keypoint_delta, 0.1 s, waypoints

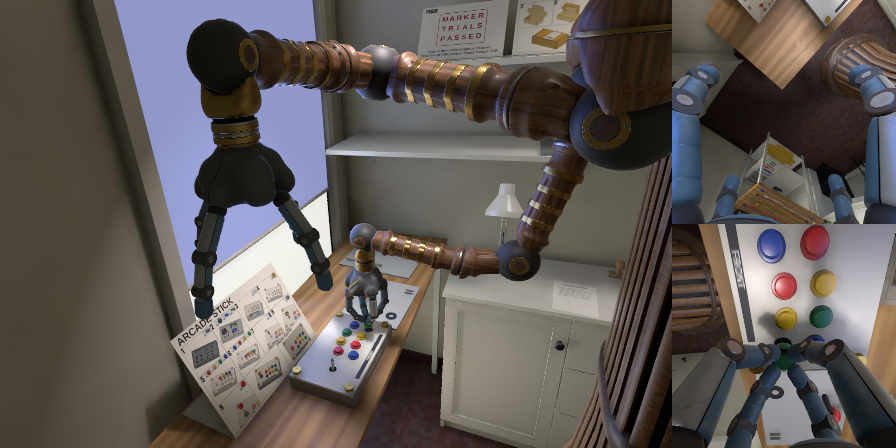R 47 771 1038, 0 100 1, -26 -1 96, 20, tips 0 -20 178, 19 0 177, 0 20 177, -20 0 177. L -133 273 505, 0 100 0, 47 0 88, 195, tips 0 110 179, 110 0 179, 0 -110 179, -110 0 179. Base. Camera 1722, -3 39 92, 100 7 0

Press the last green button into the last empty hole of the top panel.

R499507500497500513505500485t500505498i492500496m500493496r507500496 L500500501500500499500500499 B500500500
